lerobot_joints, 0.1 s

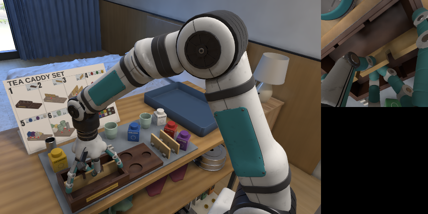R joints -7 23 109 1 50 21, 551 63 69, -3 0 -100, 97 -25 -3, 3, tips 0 -10 145, 89 -29 145, 5 8 146, -6 8 146, -89 -29 145. Torso joints 605. Camera 89 378 651, 48 -72 -51, -80 -59 8
{"j1.pos": -6.9, "j2.pos": 23.0, "j3.pos": 108.6, "j4.pos": 0.7, "j5.pos": 50.2, "j6.pos": 20.7, "grip.pos": 2, "thumb_x.pos": 0.0, "thumb_y.pos": -9.5, "thumb_z.pos": 144.8, "index_x.pos": 89.2, "index_y.pos": -28.7, "index_z.pos": 144.9, "middle_x.pos": 5.0, "middle_y.pos": 8.0, "middle_z.pos": 145.9, "ring_x.pos": -6.4, "ring_y.pos": 7.9, "ring_z.pos": 146.0, "little_x.pos": -88.6, "little_y.pos": -28.7, "little_z.pos": 145.2, "t1.pos": 604.5}

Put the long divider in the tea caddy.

{"j1.pos": -6.9, "j2.pos": 23.4, "j3.pos": 108.6, "j4.pos": 0.7, "j5.pos": 49.9, "j6.pos": 20.7, "grip.pos": 12, "thumb_x.pos": -0.5, "thumb_y.pos": 17.8, "thumb_z.pos": 123.4, "index_x.pos": 88.8, "index_y.pos": -28.6, "index_z.pos": 145.0, "middle_x.pos": -12.0, "middle_y.pos": -15.0, "middle_z.pos": 123.9, "ring_x.pos": 7.6, "ring_y.pos": -13.1, "ring_z.pos": 128.0, "little_x.pos": -88.7, "little_y.pos": -28.8, "little_z.pos": 145.1, "t1.pos": 604.6}
